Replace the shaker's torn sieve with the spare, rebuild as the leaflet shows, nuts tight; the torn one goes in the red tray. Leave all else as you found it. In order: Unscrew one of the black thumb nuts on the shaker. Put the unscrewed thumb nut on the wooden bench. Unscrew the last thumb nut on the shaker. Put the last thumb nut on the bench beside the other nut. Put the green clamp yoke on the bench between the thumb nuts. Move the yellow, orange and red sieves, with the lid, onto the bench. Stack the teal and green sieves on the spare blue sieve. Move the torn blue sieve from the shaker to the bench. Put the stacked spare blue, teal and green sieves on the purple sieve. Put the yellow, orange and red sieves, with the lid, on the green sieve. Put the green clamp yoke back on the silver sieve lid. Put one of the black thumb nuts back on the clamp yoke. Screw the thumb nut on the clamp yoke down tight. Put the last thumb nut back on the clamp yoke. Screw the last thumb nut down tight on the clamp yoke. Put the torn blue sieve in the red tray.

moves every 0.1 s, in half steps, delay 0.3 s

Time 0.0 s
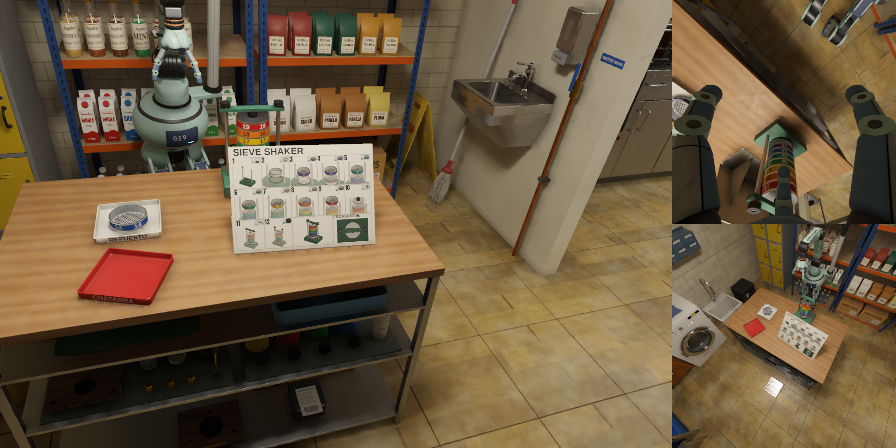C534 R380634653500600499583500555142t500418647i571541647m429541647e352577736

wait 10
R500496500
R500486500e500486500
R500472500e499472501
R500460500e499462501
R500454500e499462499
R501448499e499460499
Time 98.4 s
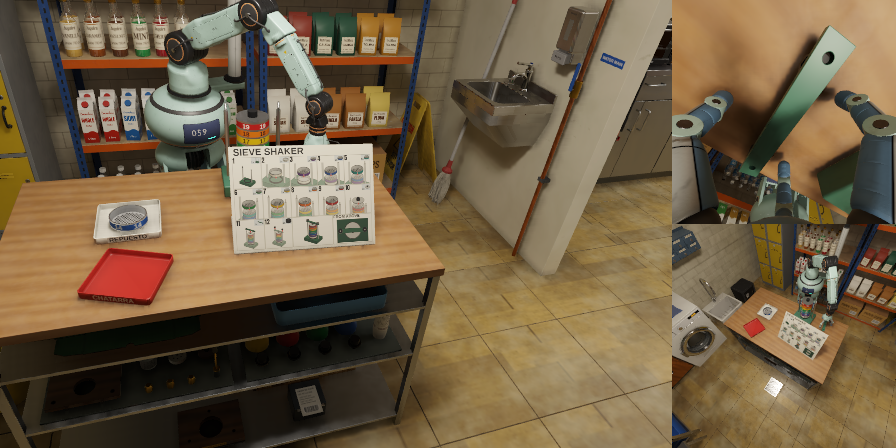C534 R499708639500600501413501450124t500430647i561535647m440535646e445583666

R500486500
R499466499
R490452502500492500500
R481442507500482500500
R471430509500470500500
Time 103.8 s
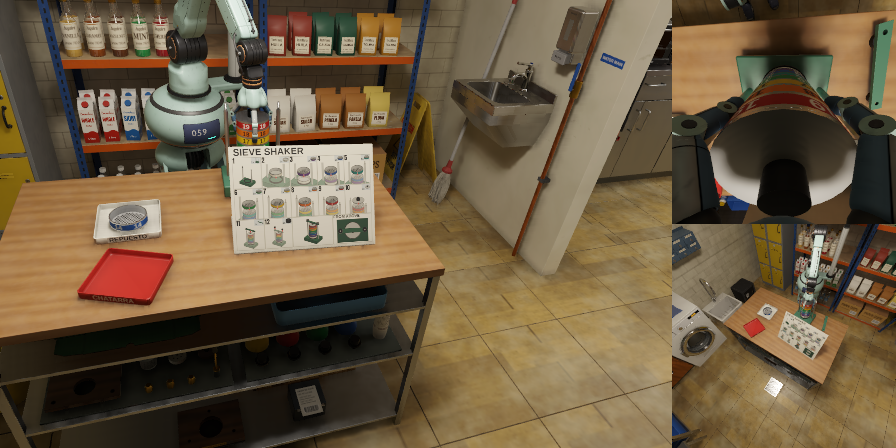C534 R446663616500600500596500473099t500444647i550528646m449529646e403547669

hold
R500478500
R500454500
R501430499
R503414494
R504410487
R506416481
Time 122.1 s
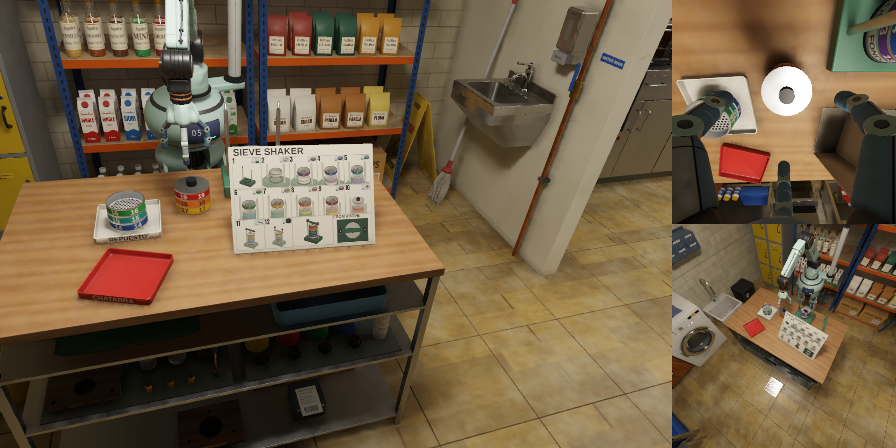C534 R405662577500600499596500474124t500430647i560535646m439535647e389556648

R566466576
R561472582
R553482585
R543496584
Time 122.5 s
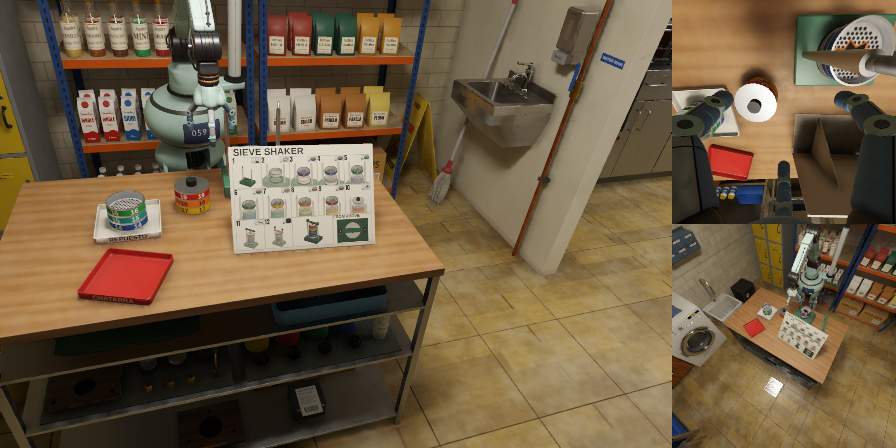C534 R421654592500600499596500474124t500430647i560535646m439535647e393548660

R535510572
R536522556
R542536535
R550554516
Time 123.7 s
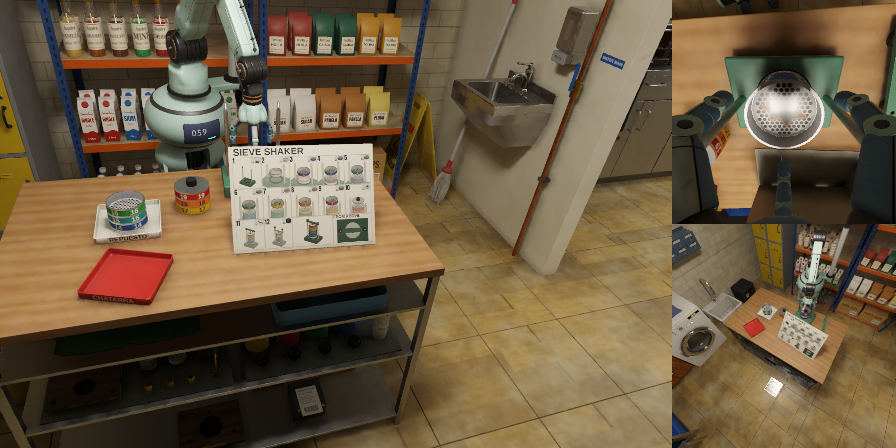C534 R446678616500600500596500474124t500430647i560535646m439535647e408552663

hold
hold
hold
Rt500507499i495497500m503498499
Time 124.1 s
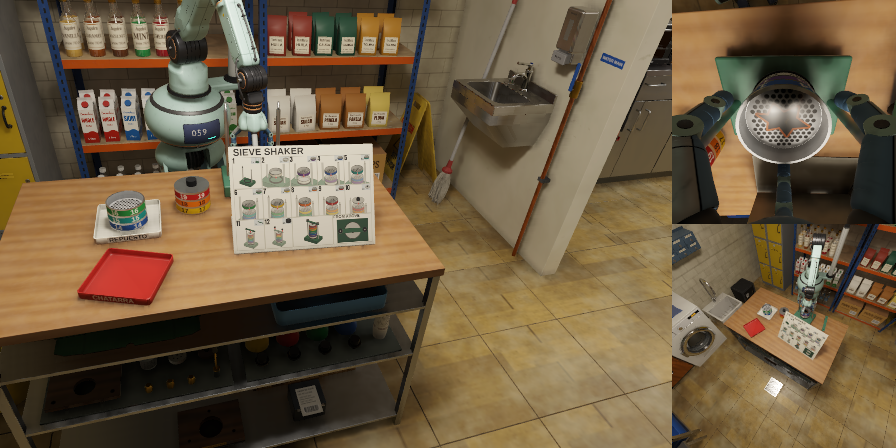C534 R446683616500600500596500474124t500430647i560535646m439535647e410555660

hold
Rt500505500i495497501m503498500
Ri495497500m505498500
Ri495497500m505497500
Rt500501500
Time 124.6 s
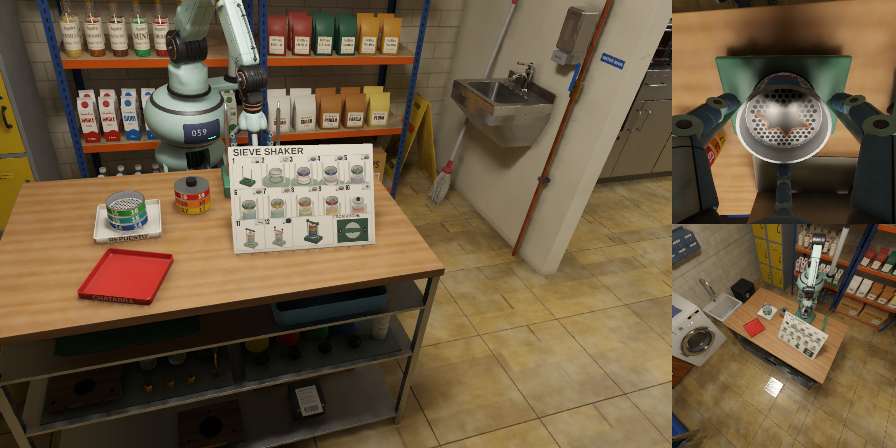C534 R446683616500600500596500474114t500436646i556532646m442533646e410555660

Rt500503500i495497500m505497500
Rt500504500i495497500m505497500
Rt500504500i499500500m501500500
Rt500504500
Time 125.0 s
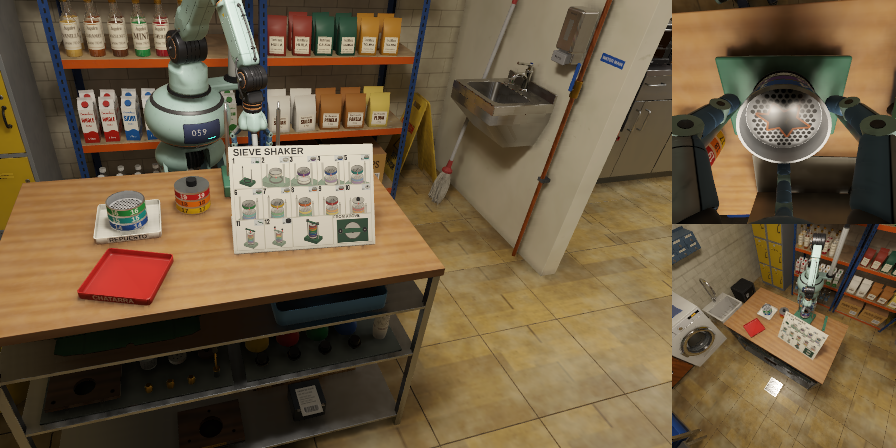C534 R446683616500600500596500474106t500437647i551530646m447531646e410555660

Rt500505500i491495500m509495500
Rt500511500i482489499m519489499
Rt500517500i475485497m526485498
hold
Ri476487497
Rt500517499i476488497m524487498
hold
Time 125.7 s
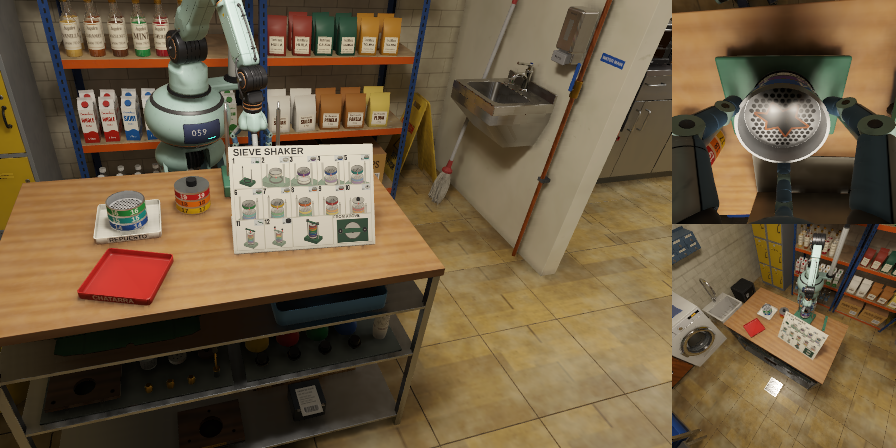C534 R446683616500600500596500474099t500441647i548527647m450529646e410555660

hold
R499482501
R496464504
R485460519
R474464538
R458474556
R443488567
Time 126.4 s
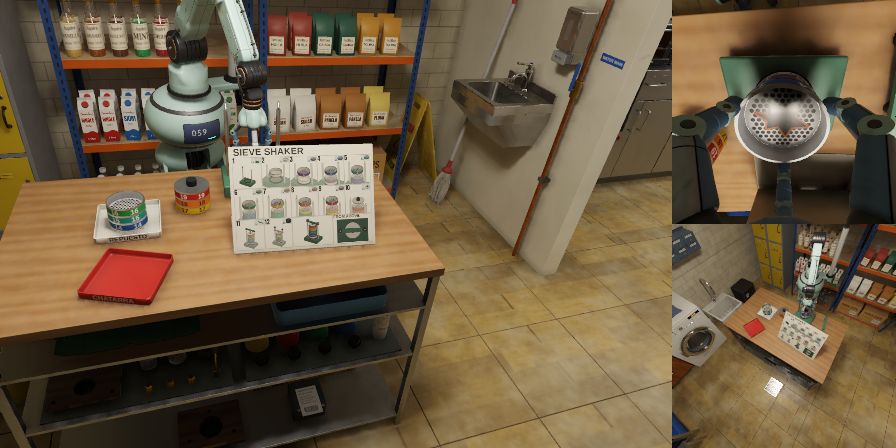C534 R446679617500600500596500474099t500441647i548527647m450529647e409553662

R431502565
R427512555
R422522533
R420530509
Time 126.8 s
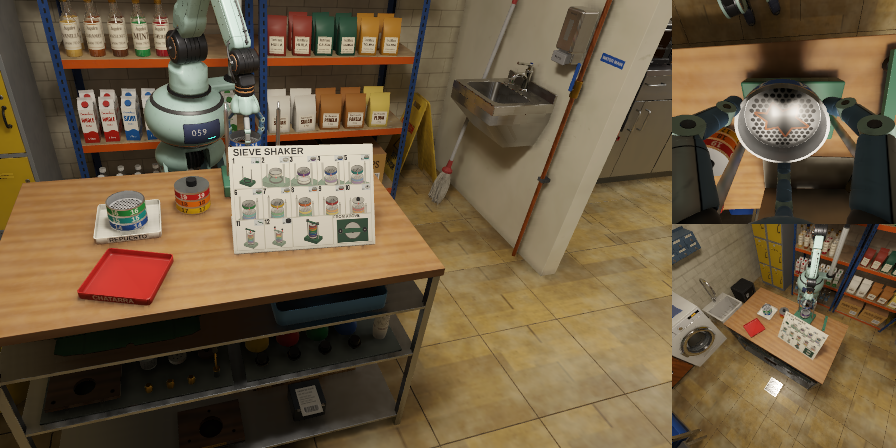C534 R437674628501600499596499474099t500441647i548527647m450529647e401545672

R417536482
R414540464
R419540452
R422540443
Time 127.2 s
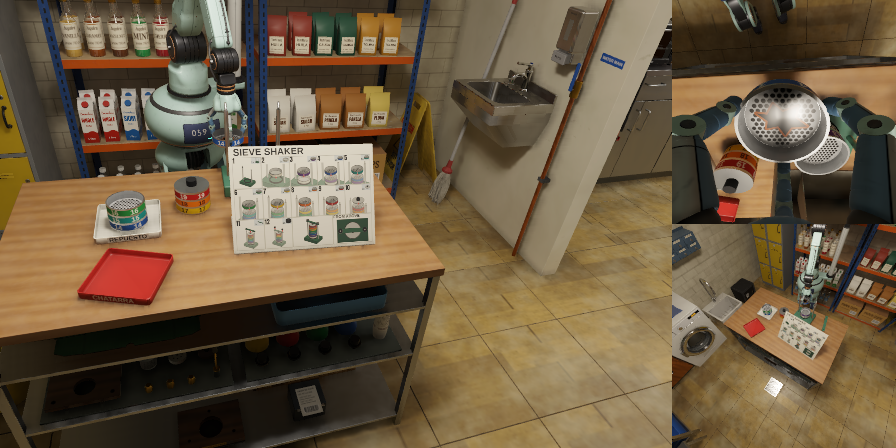C534 R420678636501600500596499474099t500441647i548527647m450529647e395542674

R429542439
R433546440
R443548449
R458548460
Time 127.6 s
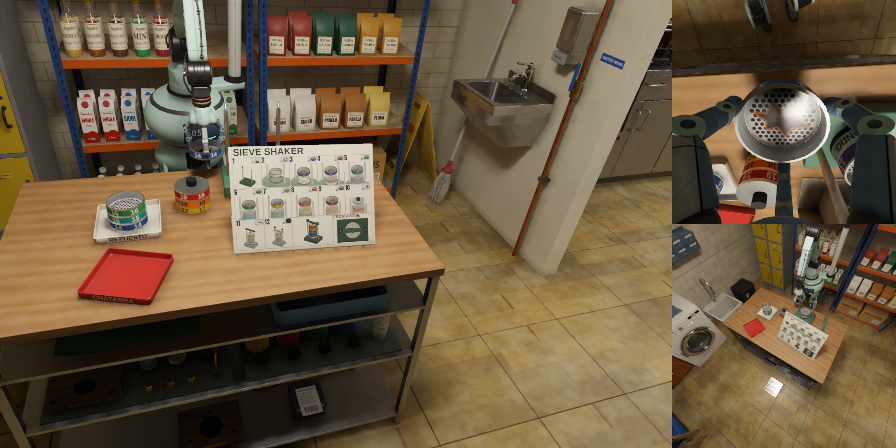C534 R402687626501600500597499474099t500441647i548527647m450529647e391547662

R476550476
R489550488
R498542496
R500530500
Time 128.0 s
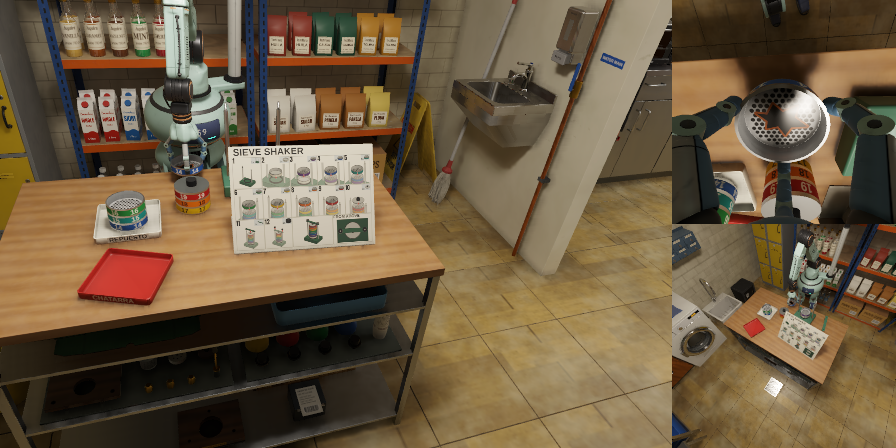C534 R389698615501600500597500474099t500441647i548527647m450529647e386555648

R500516500
hold
hold
hold
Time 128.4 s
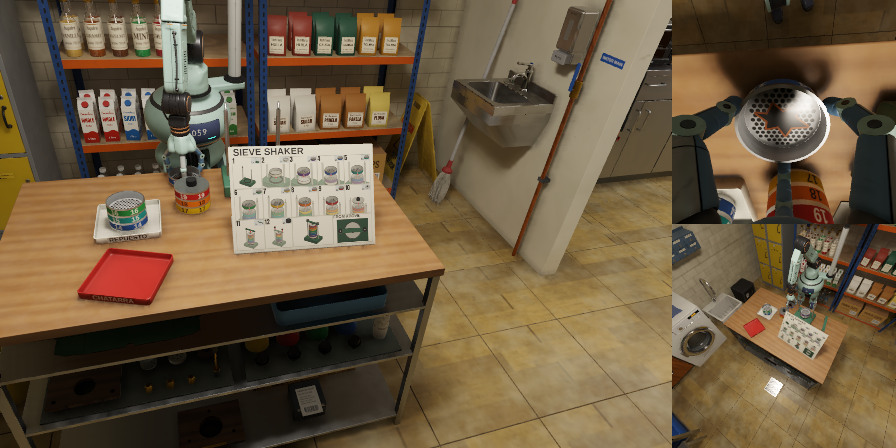C534 R388707614500600500597500474099t500441647i548527647m450529647e387562641

R500504500
R500506500
R500498500
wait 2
R500500500
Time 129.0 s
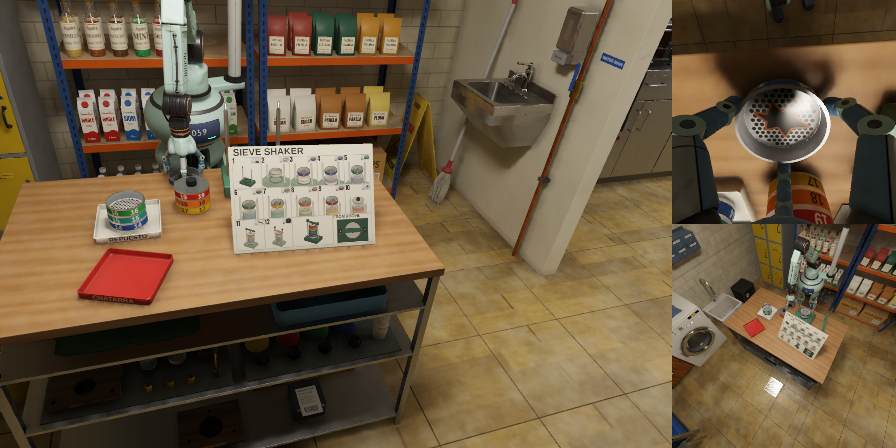C534 R388708614500600500596500474099t500441647i548528647m450529647e387563640

hold
Rm524486497
Rt500511500i484492499m516491499
Rt500503500i496498500m504498500
Rt500498500i501501500m499501500
Rt500496500i503502500m497502500
Rt500494500i507504500m495503500
Rt500489500i513507500m489506500
Rt500492500i509506500m492504500
Rt500496500i505503500m496502500
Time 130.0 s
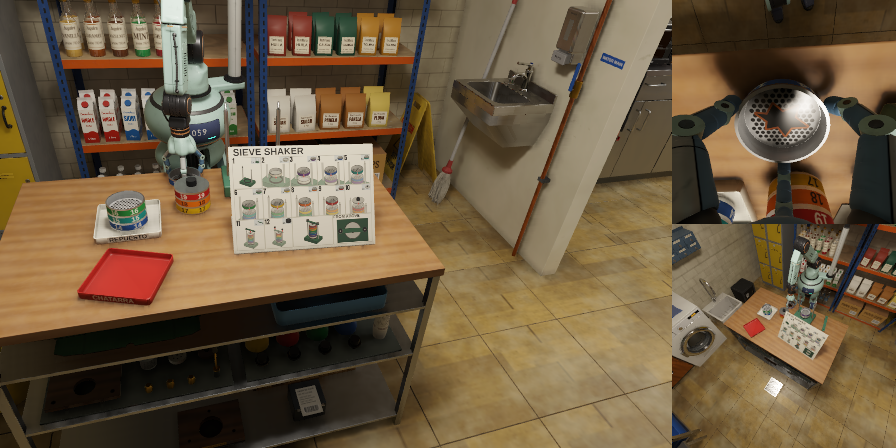C534 R388708614500600500596500474104t500439647i550529647m448530646e387563640

hold
Rt500501500
hold
hold
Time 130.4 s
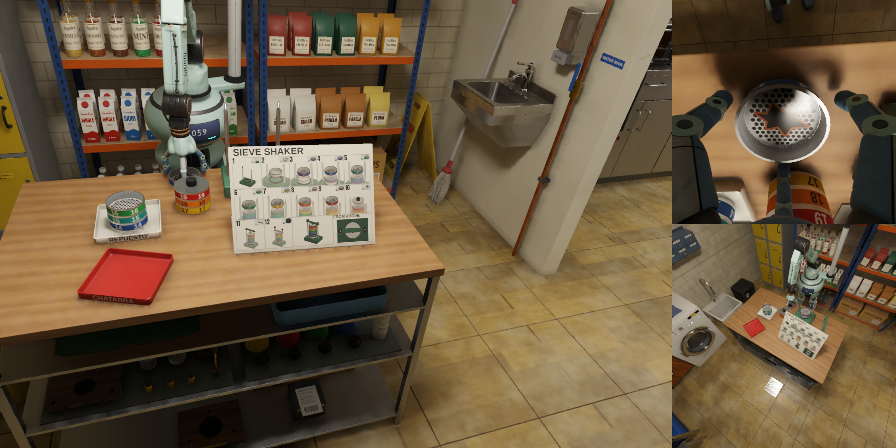C534 R388708614500600500596500474125t500429647i561535647m439535647e387563640

R500494500
R500474500
R499454499
R494444492
R486442477
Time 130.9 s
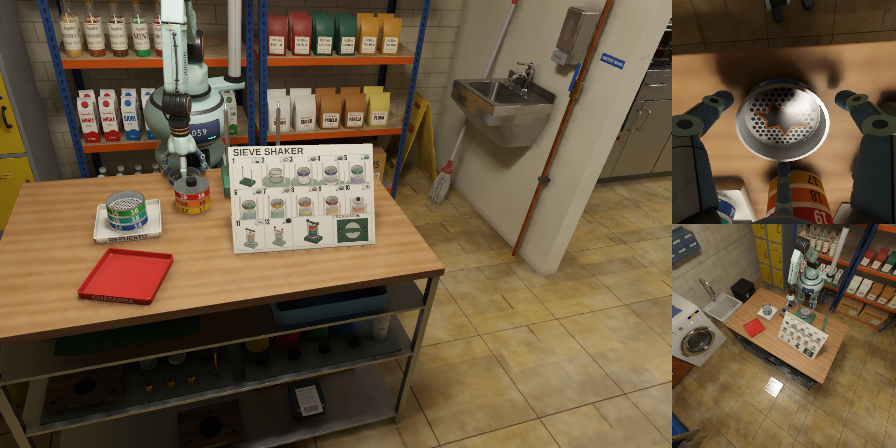C534 R388706614500600500596500474124t500430647i561535647m439535647e387562641

R473442455
R467444435
R460448421
R460456416
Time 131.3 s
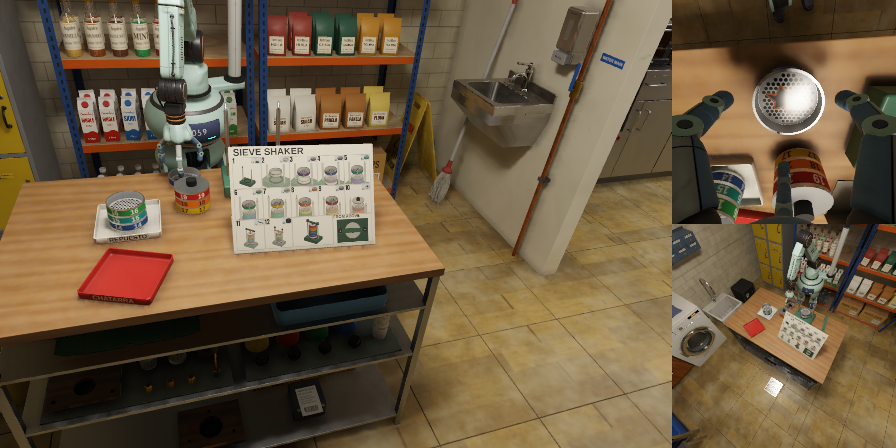C534 R385694610500600500596500474124t500430647i561535647m439535647e384555648

R461458409
R465462407
R468464407
R471468404
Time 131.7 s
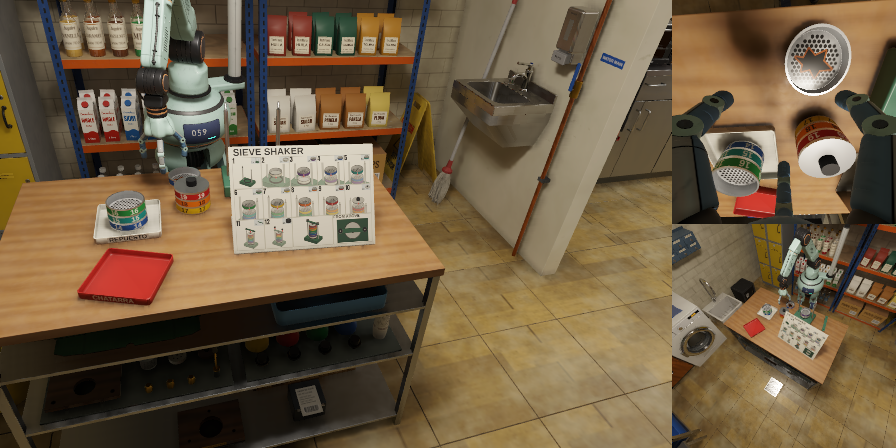C534 R377683593500600500596500474124t500430647i561535647m439535647e379554649

R472476402
R473486401
R475498405
R480512418
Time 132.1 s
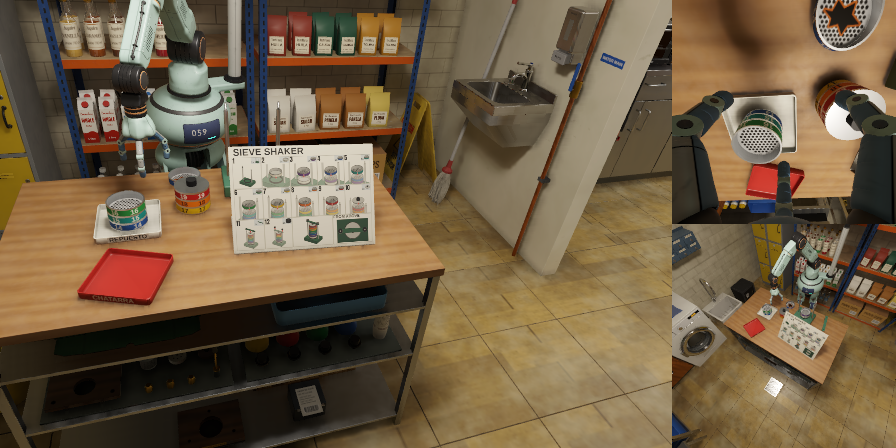C534 R370675572500600500596500474124t500430647i561535647m439535647e375560642

R482526436
R488536454
R493538475
R497532492
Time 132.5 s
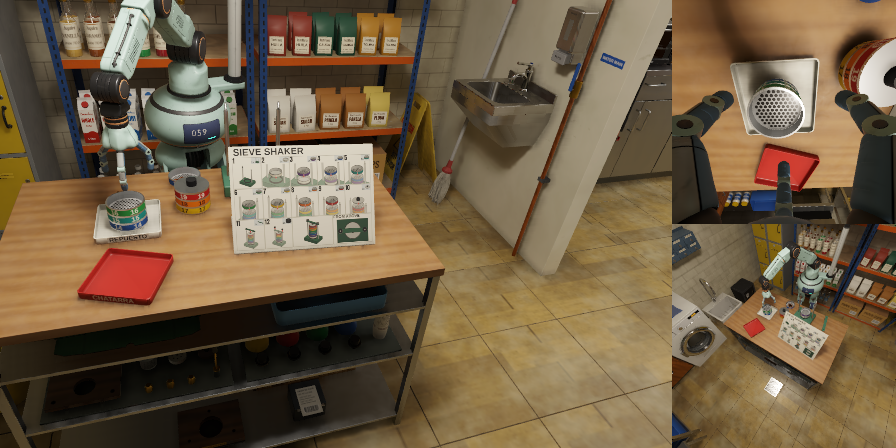C534 R364675552500600501597500474124t500430647i561535647m439535647e372573631

R500516500
hold
R500500500
hold
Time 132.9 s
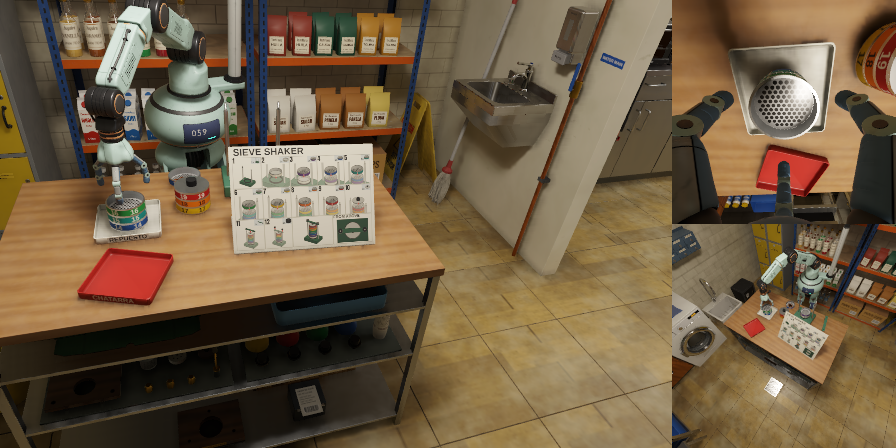C534 R363683547500600500596500474124t500430647i561535647m439535647e370582625

R500506500
R500524500
R500542497
R500560497
R500566500
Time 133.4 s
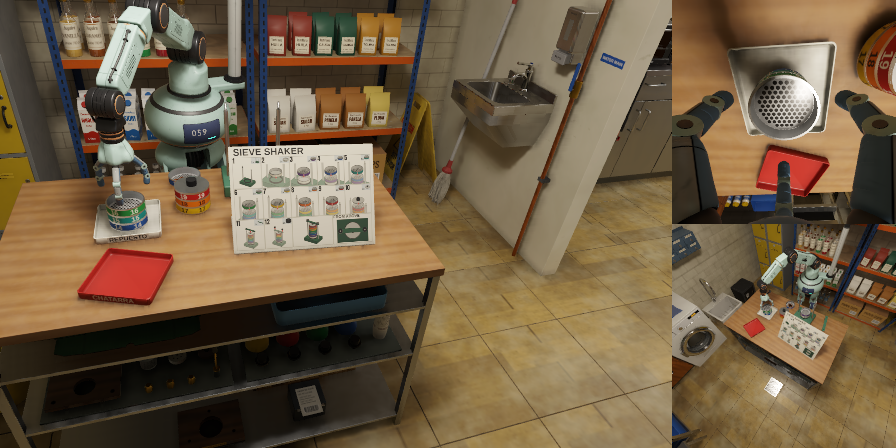C534 R363683547500600500596500474124t500430647i561535647m439535647e370582625

R501564501
R500552500
R500540500
R500530500
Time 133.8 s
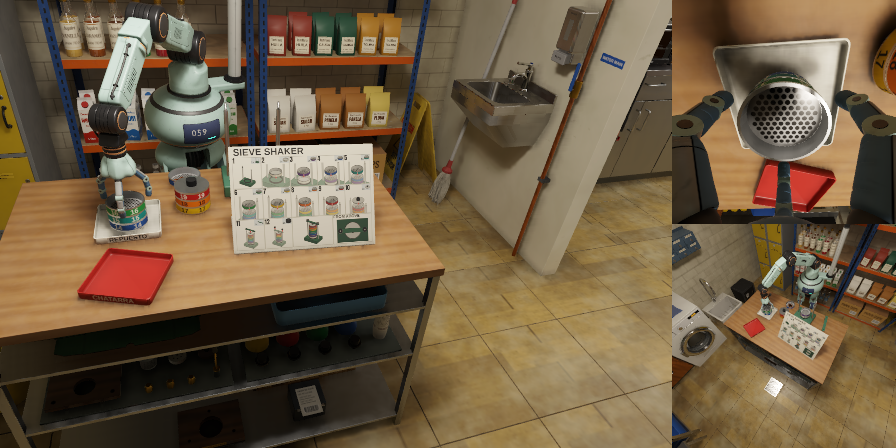C534 R363695547500600500596500474124t500430647i561535647m439535647e370589622

R500516500
hold
hold
Rt500504500i496498500m504498500
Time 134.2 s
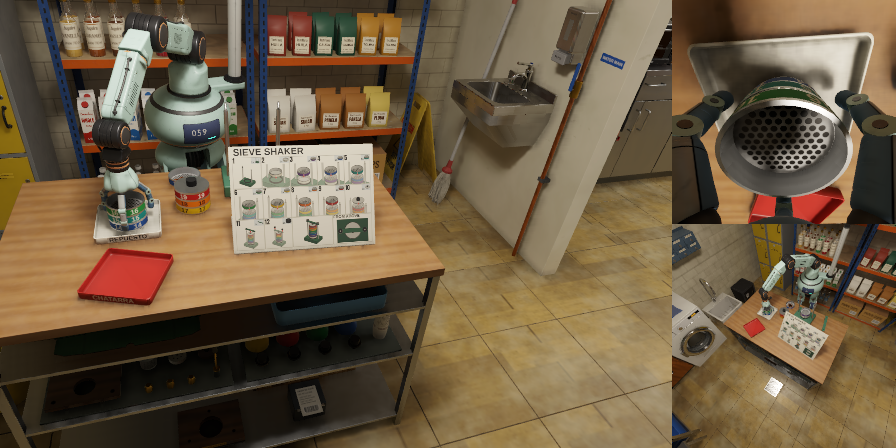C534 R363705547500600500596500474124t500430647i561535647m439535647e370595619

hold
Rt500504500m504498500
Ri496498500m504498500
Rt500502500i496498500m504498500
Rt500502500i496498500m504498500
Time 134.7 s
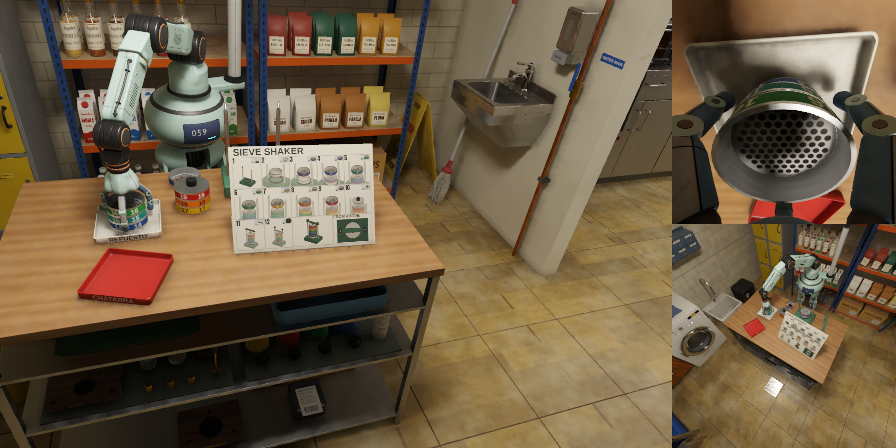C534 R363705547500600500596500474117t500434647i558533647m442533647e370595619

Rt500503500i496498500m504497500
Rt500503500i496498500m504497500
Rt500503500i496498500m505497500
Rt500503500i496497500m505498500
Rt500503500i501500500m500501500
